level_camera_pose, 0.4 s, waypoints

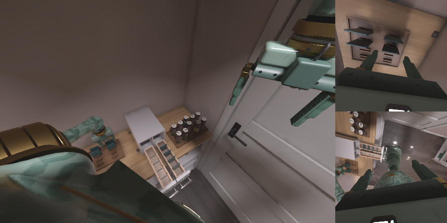R 211 169 180, 0 100 0, 85 0 -52, 110. L -410 694 400, 0 100 0, 85 0 53, 71. Base. Head 32 45. Camera 1661, 0 70 71, 100 0 0
R553542295500600500585500448110 L397673350500600500585500553071 B500500500 E500500

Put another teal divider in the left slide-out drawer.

L397683350500600500584500554071
